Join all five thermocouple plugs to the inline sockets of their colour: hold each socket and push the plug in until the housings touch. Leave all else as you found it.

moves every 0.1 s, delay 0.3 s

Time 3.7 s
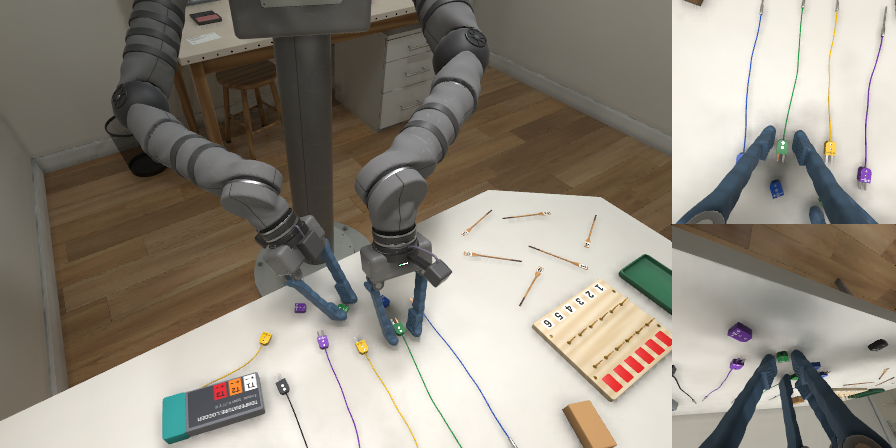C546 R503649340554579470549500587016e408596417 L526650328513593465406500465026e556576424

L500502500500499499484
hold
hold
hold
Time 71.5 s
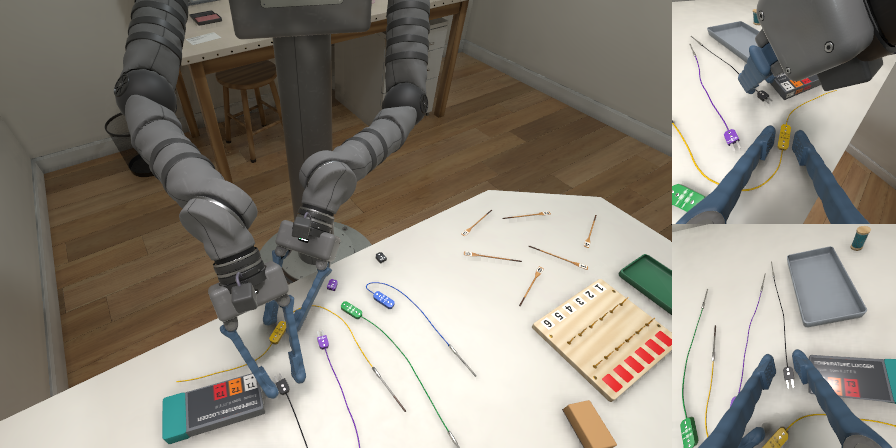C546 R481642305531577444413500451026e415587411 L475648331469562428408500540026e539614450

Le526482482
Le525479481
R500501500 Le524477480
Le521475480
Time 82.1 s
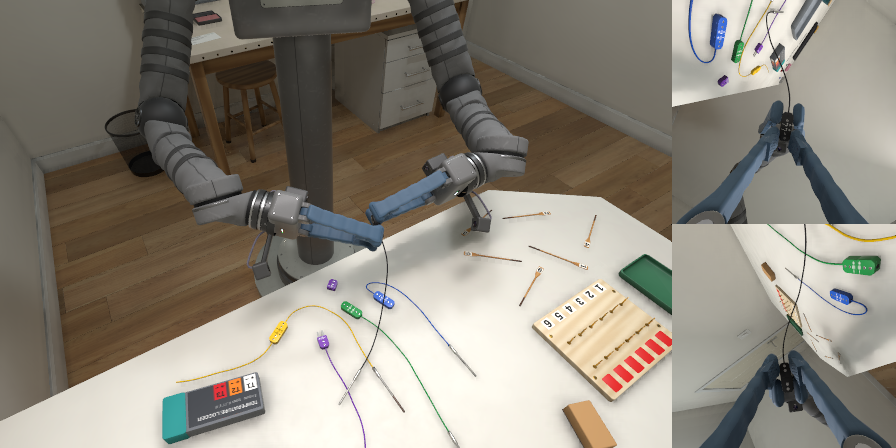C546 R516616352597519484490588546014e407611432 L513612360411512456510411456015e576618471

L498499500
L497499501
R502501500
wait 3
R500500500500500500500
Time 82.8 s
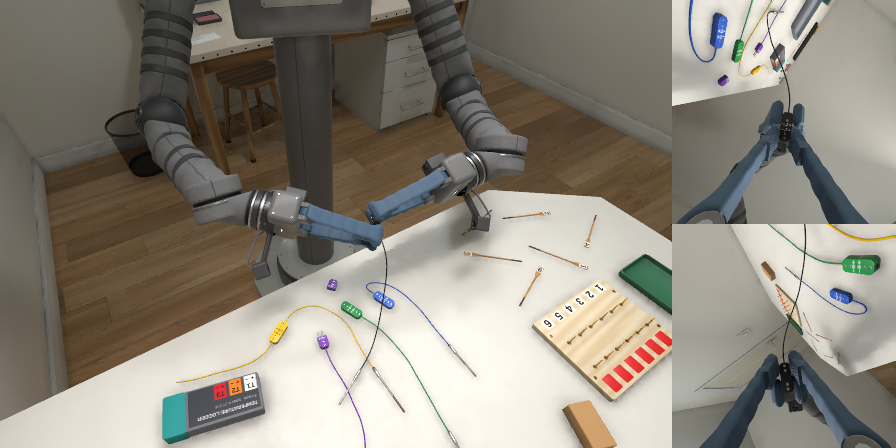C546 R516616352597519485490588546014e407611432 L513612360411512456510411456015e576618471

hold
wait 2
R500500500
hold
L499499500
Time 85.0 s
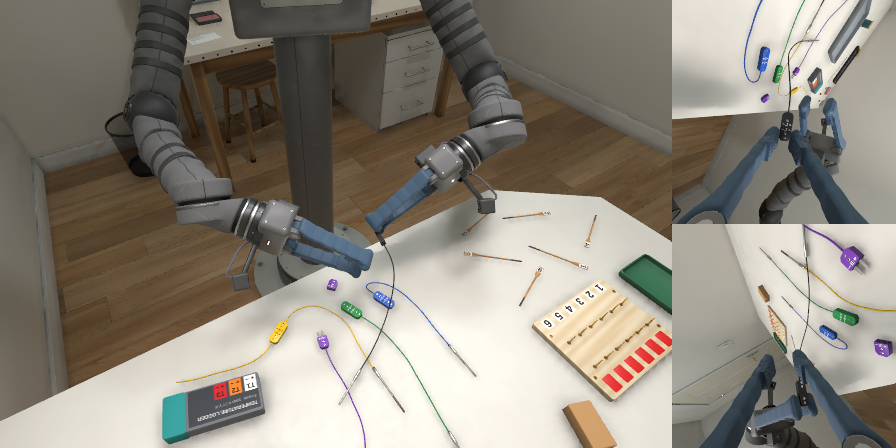C546 R510623343590539481468589532026e406606426 L515624365425555464470423444015e587609467

R483522479485489538500 L510530511514504465500
R483521479487487538500 L510529511514504467500
R483519480489487537500 L509526510513504470500
R484518481491486535500 L507522508511504474500
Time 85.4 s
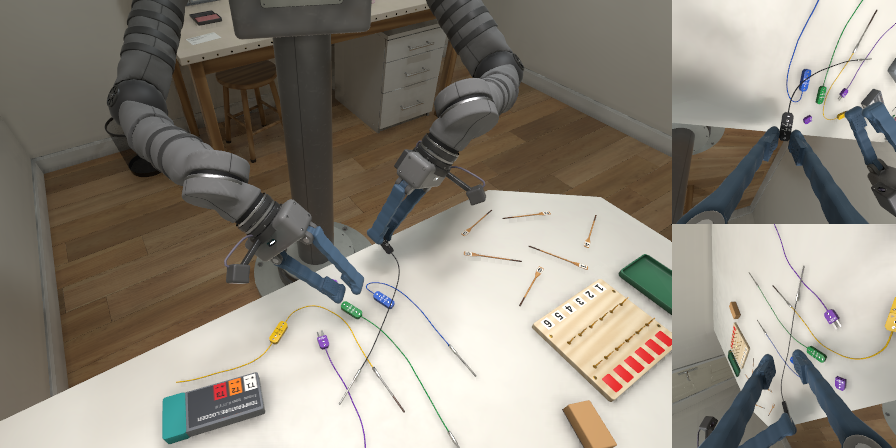C546 R504631336567570476429570508026e406595417 L519636369457588480439455435015e589599454

R486516484494487531500 L505518506509503480500
R489514487496489527500 L504516505506502486500
R491511490498491521500 L503514503504502492500
R493508493499493516500 L501513502502501496500
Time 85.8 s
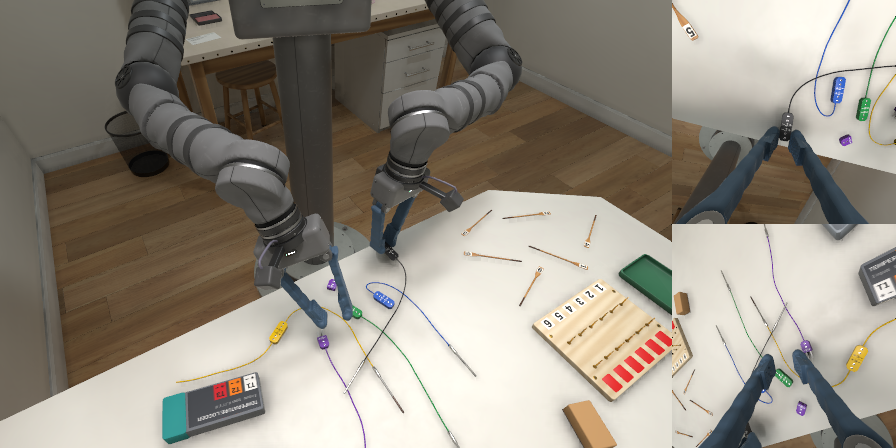C546 R498638329536590474407533487026e418583409 L522645372490599495425489434015e581591442

R495505495499496510500 L500509501
R498502497499498505500
hold
R501500500500500501500 L500501500
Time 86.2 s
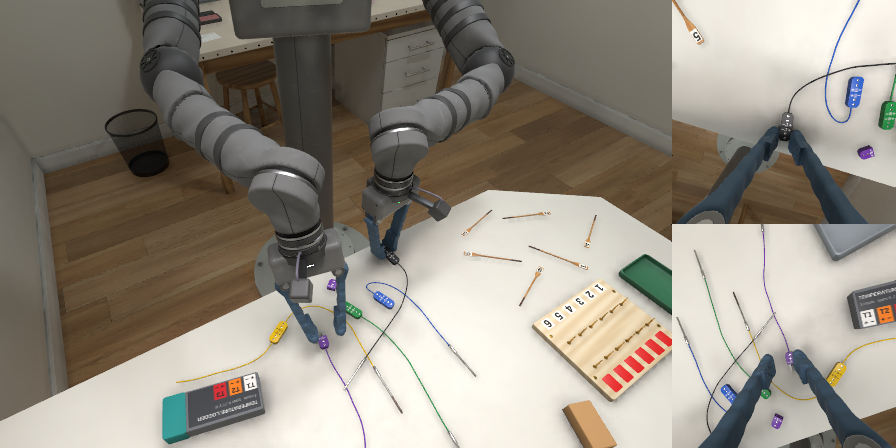C546 R495642325515596475403509476026e431576406 L523650373500600500424500435015e576589438

hold
hold
hold
hold
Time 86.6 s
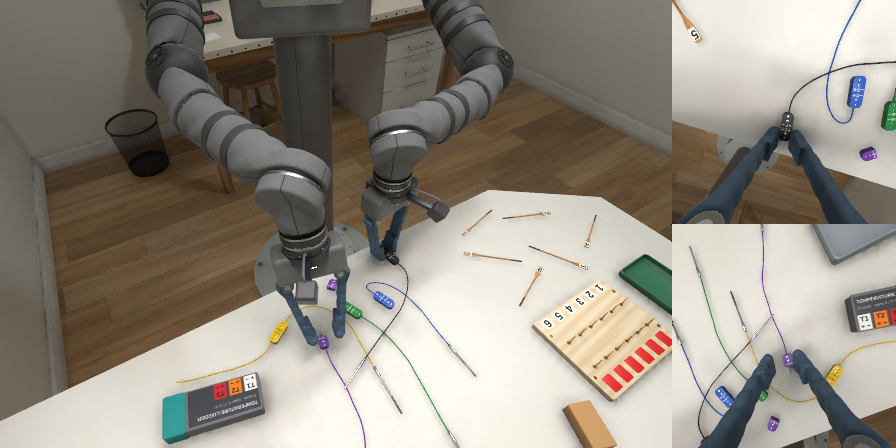C546 R495642325513596475403506475026e434575406 L523651373501600500424500435015e575590438

hold
hold
L500501500500500500511
hold
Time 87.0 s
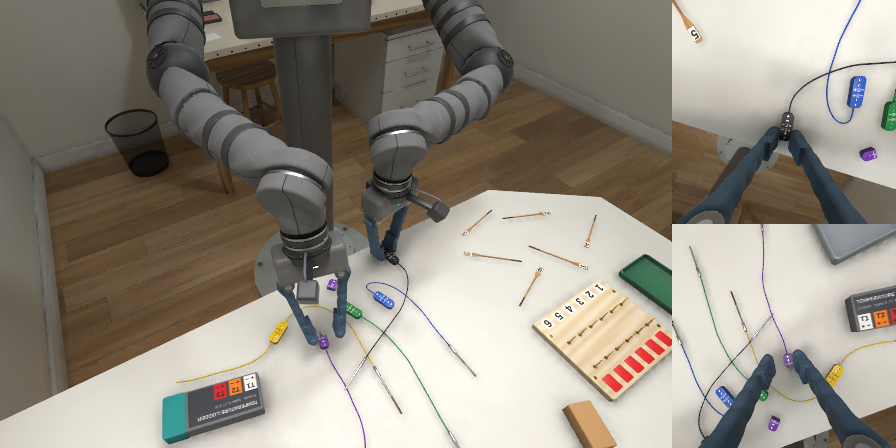C546 R495642325512596475403506475026e434574406 L523651373500600500424500435015e575590438

hold
hold
hold
hold
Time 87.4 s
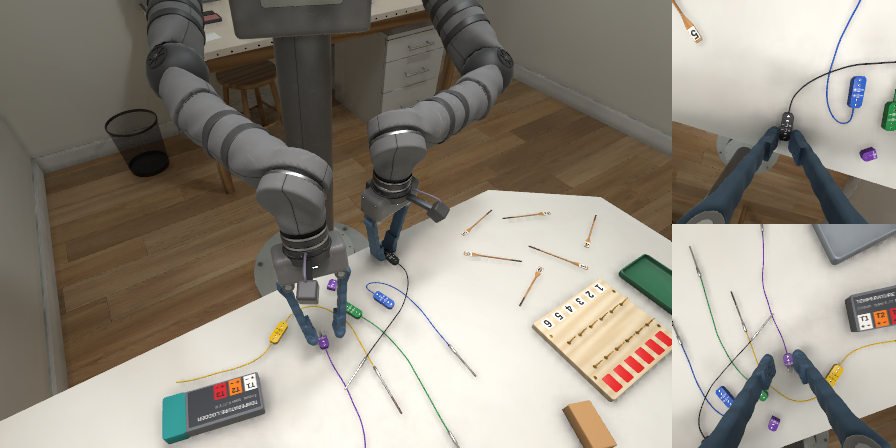C546 R495642325513596475403506475026e434574406 L523651373501600500424500435015e575590438

L499499499500501500500
R500501500 L498491499499504501500
R500501499 L497484498497509501500
R500501499 L496480496494520501500
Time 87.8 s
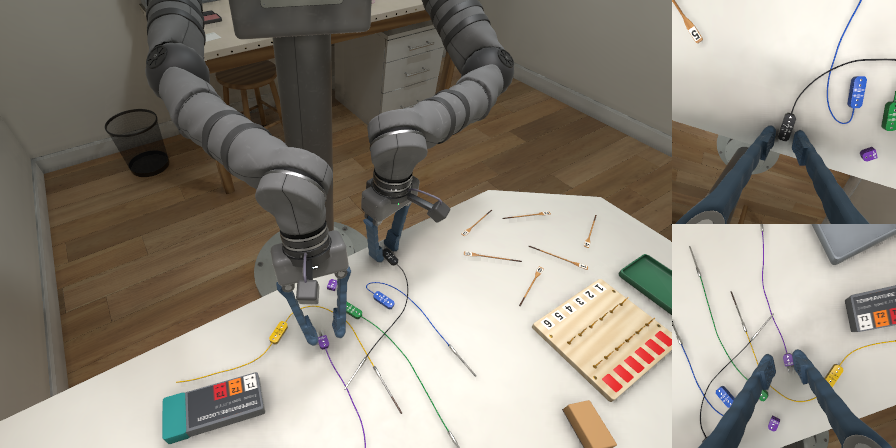C546 R495642325513596475403506475026e434574406 L523651374500600500424500435026e575590438

R500501499500499501500 L494482494492530501500e505503504
L492486493490537500500
R500500499 L492489493489539499500
R500500499500500501500 L492491493488540497500
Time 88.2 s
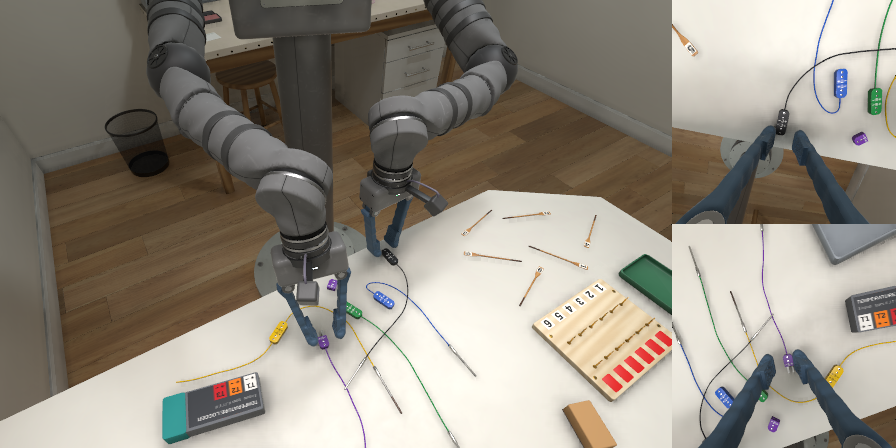C546 R495643324512596475403506475026e435574406 L522645373499600495415497448026e577589438

R500500498 L492492493487540496500
L491493493486540495500
R500501499 L491494493486540494500
R500501499500499501500 L491495493486539492500
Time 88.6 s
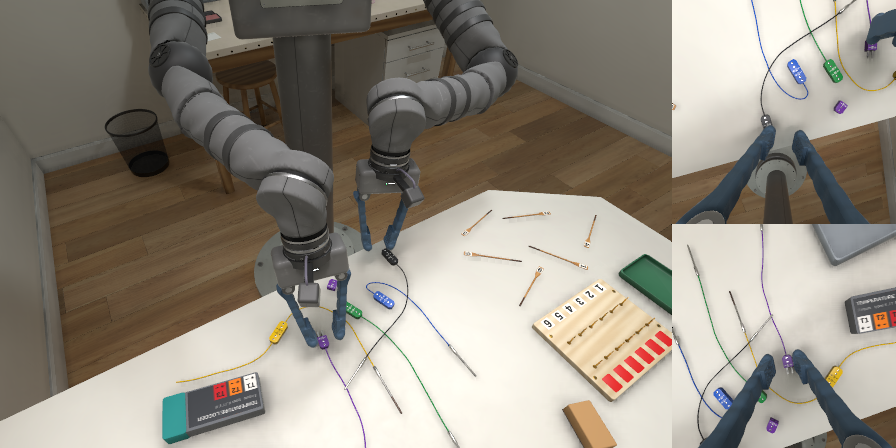C546 R494643324511596475404505474026e436574406 L519641370495598483400494494026e578591440

L492495492486539491500
L492496493485539490500
L491496493485538489500
R500501499 L491497493484537487500
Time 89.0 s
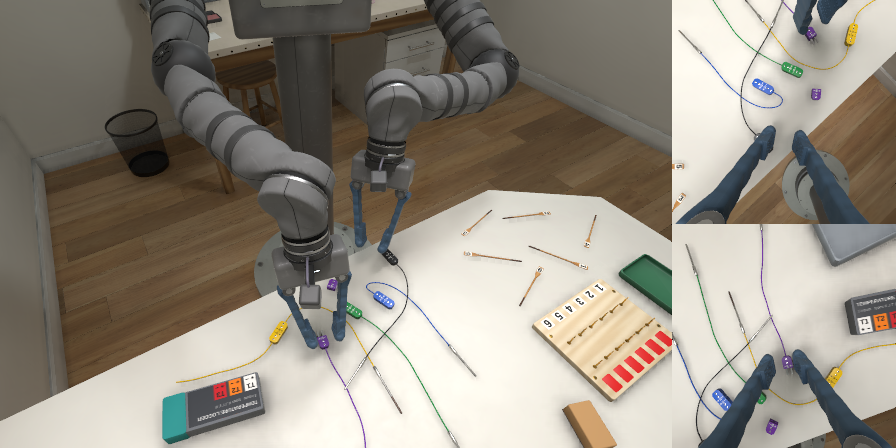C546 R494643324511596475404504474026e437573406 L515639368491595470409505542026e581593443

R500501499500500501500 L491497492484537486500
R500501499 L492497493483536485500
R500500499 L491497493483536484500
L491498493483535482500
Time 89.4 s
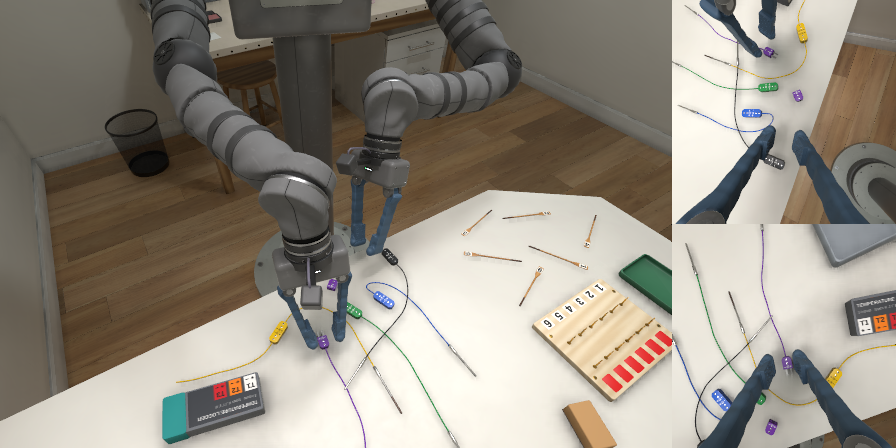C546 R494643323510596475404504473026e438573406 L512638365488590457440527575026e583594445

R500501499 L492499492482534481500
R500501499500500501500 L492499493482533480500
L491499494482532479500
R500500499500499501500 L491500493482531478500
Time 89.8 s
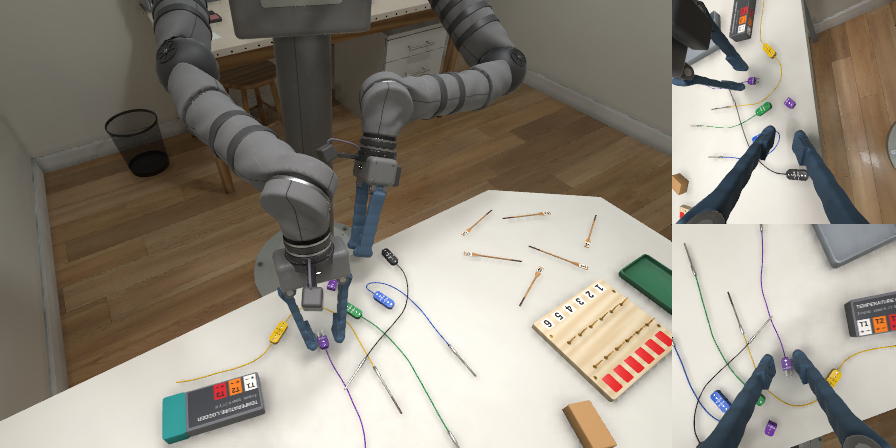C546 R494643323510596475404503473026e439572406 L509637362484583446485552584026e586593447

L491501493481530477500
R500501499 L491501493481530476500
L491501493481529475500
R500501499 L491502493480528475500
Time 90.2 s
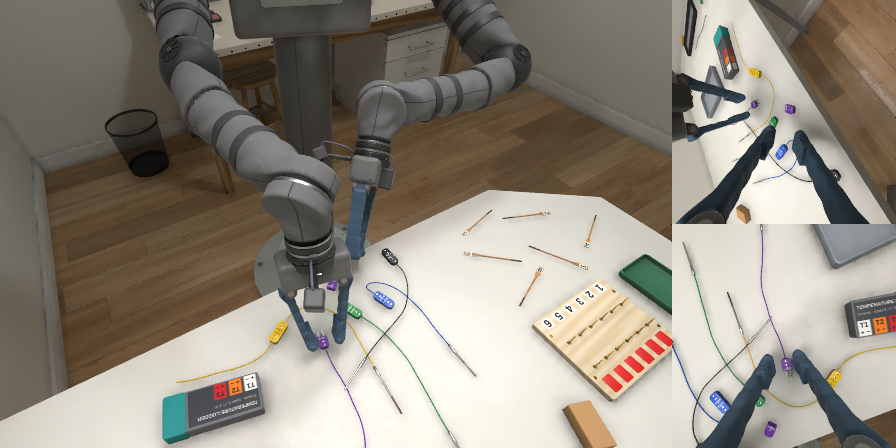C546 R494644323509596475404502473026e440572406 L506637360481574435531567567026e588592448

R500500499500500501500 L492503493480526474500
R500500499 L492503493480525473500
R500500499 L492504493480524472500
L491504493479522471500
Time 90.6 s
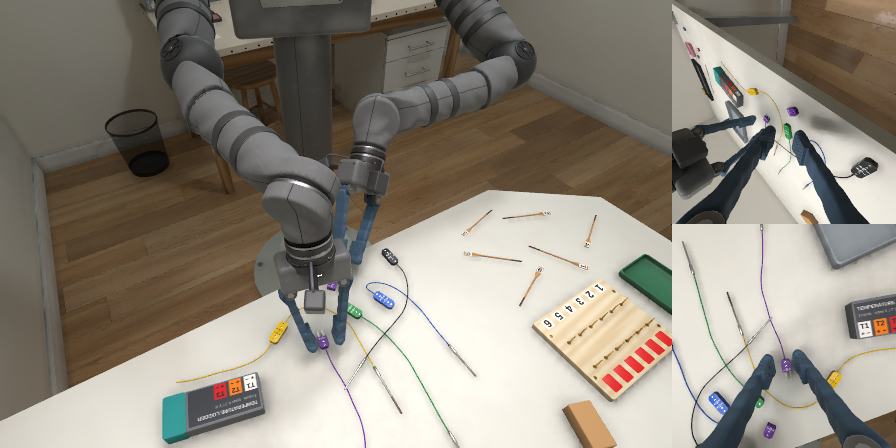C546 R494644322509596475404502473026e441572407 L503638357477563426570563533026e590589447

R500500499 L491505494479521471500
R500501499500499501500 L491507494480519471500
L493507494482516474500
L494507496486512480500
